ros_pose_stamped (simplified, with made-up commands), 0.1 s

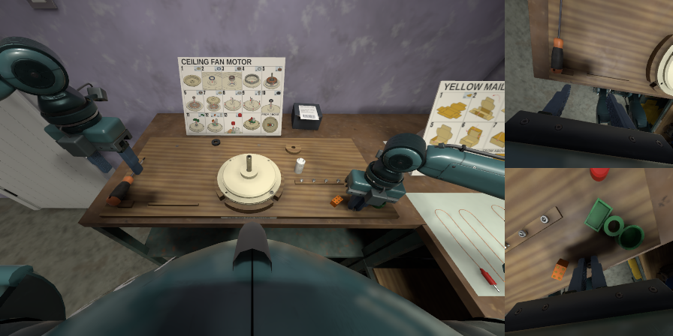R 353 -298 29, 0 0 -100, -27 -96 0, 10. L 368 303 176, 1 0 -100, -7 -100 0, 66. Base. Head 0 48. Camera 108 0 464, 67 0 -74, 0 -100 0
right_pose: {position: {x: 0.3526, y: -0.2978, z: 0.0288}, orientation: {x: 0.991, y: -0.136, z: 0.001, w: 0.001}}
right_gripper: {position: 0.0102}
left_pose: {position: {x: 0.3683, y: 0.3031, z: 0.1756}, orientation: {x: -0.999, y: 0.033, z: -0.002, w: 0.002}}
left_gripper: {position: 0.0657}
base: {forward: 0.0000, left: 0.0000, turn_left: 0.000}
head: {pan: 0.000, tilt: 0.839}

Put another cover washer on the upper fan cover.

right_pose: {position: {x: 0.3586, y: -0.2887, z: 0.0547}, orientation: {x: 0.989, y: -0.147, z: 0.002, w: 0.000}}
right_gripper: {position: 0.0001}
left_pose: {position: {x: 0.3685, y: 0.3029, z: 0.1757}, orientation: {x: -0.999, y: 0.033, z: -0.002, w: 0.003}}
base: {forward: -0.0001, left: 0.0001, turn_left: 0.000}
head: {pan: -0.002, tilt: 0.837}
